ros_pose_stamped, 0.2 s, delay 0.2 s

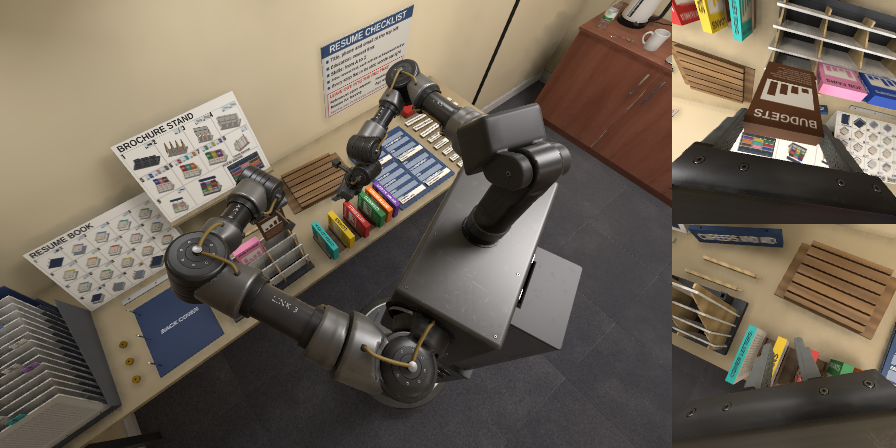R 491 -199 226, 50 10 -86, 22 -97 1, 30. L 594 45 354, 39 -18 -90, 37 93 -2, 95. Base. Camera 120 348 1184, 28 -40 -87, -85 -53 -3
right_pose: {position: {x: 0.4913, y: -0.1986, z: 0.2260}, orientation: {x: -0.958, y: -0.110, z: -0.262, w: 0.023}}
right_gripper: {position: 0.0297}
left_pose: {position: {x: 0.5942, y: 0.0450, z: 0.3538}, orientation: {x: 0.179, y: 0.959, z: -0.052, w: 0.214}}
left_gripper: {position: 0.0947}
base: {forward: 0.0000, left: 0.0000, turn_left: 0.000}

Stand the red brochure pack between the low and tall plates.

right_pose: {position: {x: 0.4312, y: -0.2232, z: 0.1495}, orientation: {x: -0.991, y: 0.123, z: -0.057, w: -0.007}}
left_pose: {position: {x: 0.6029, y: 0.0457, z: 0.3312}, orientation: {x: 0.172, y: 0.961, z: -0.041, w: 0.214}}
left_gripper: {position: 0.0848}
base: {forward: -0.0001, left: 0.0000, turn_left: 0.000}
